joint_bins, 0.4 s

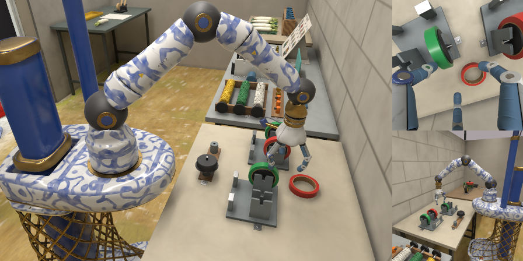R joints -24 44 -16 87 17 51 -32, 574 127 913, 0 3 -100, 84 54 2, 86, tips 0 -51 147, 46 26 147, -43 25 147. Torso joints 561. Base. Camera 395 -647 1505, -12 83 -54, 99 15 1

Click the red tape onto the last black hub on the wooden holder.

135 190 129 36 125 157 116 203 128 122 128 131 130 128 123 131 128 128 128 128 128
